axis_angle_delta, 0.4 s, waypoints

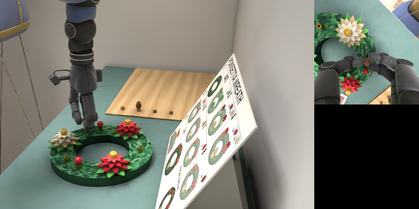R 534 -363 52, 0 0 -100, -52 85 0, 9, tips 0 -18 159, 15 13 159, -15 14 160. Base. Camera 798 -1172 476, -7 92 -40, 99 10 3

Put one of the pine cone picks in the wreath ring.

position: 0.1 0.0 -0.6; gripper: 0.0; thumb: 0.0 0.2 -0.1; index: 0.0 -0.2 -0.1; middle: 0.0 -0.3 -0.1
base: 0.0 0.0 0.0
